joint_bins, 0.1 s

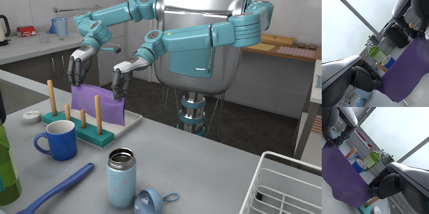R joints 55 66 -57 125 20 -63 62, 540 -288 154, 37 -6 -93, 93 5 37, 0, tips 16 35 125, 22 50 126, 5 50 126. L joints 95 1 -103 89 26 -69 89, 566 -106 151, 37 -5 -93, -88 30 -37, 0, tips 15 -35 125, 21 -49 125, 5 -51 125. Torso joints 299. Base. Camera 1188 282 479, -83 -33 -45, -38 92 4

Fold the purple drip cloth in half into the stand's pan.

122 135 128 127 122 139 133 1 128 128 128 128 128 128 128 128 128 121 122 131 121 120 126 127 0 128 128 128 128 128 128 128 128 128 128 128 128 128
